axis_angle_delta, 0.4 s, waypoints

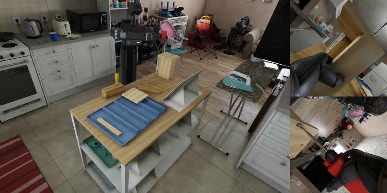R 500 240 1183, 53 85 -2, -85 52 -10, 31, tips 11 -2 106, 21 45 100, 4 38 100, -12 40 99, -25 49 90. L 504 193 910, 77 -64 0, -64 -77 0, 9, tips 12 -26 104, 17 -47 105, 4 -48 105, -10 -49 102, -23 -53 91. Base. Camera 2029 -511 1646, -77 29 -57, 30 95 7

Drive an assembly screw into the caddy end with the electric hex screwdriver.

right position: 0.2 0.0 -0.8; rotation: 0.42 -0.06 -0.90 1.8; gripper: 1.6; thumb: -0.1 2.5 0.2; index: -0.5 -1.3 -0.7; middle: 0.1 -0.7 -0.5; ring: 0.4 -0.9 -0.6; little: 0.4 -0.7 -0.3
left position: 0.1 0.1 0.0; rotation: -0.07 0.19 0.98 1.5; gripper: 0.0; thumb: 0.7 -4.3 -2.7; index: 0.0 2.3 -1.3; middle: 0.0 1.3 -0.7; ring: 0.1 0.6 -0.2; little: 0.1 0.3 -0.1
base: 0.0 0.0 0.0
